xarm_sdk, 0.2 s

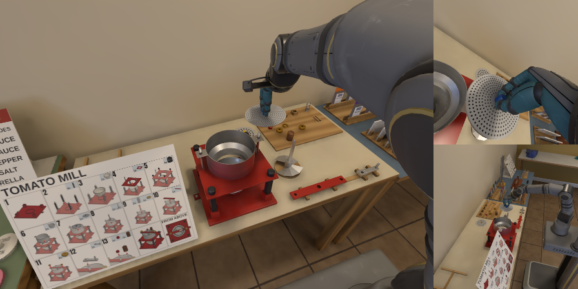R 532 -9 1085, 0 0 -100, 95 -31 0, 6, tips 12 30 105, 18 50 107, 3 47 105. Base. Camera 107 242 1409, 71 -17 -68, -29 -95 -6
arm.set_servo_cartesian([532.5, -9.5, 1085.0, -180.0, 0.1, 72.1])
arm.set_gripper_position(65)
arm.move_thumb(11.7, 29.8, 105.0)
arm.move_index(17.8, 50.5, 106.6)
arm.move_middle(2.8, 46.7, 104.8)
base.move(0.0, 0.0, 0.0)

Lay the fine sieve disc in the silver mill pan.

arm.set_servo_cartesian([531.0, 59.4, 1061.8, -180.0, 0.2, 74.1])
arm.set_gripper_position(0)
arm.move_thumb(11.5, 36.9, 103.0)
arm.move_index(17.4, 46.3, 105.5)
arm.move_middle(3.3, 42.7, 102.8)
base.move(0.0, -0.1, 0.0)
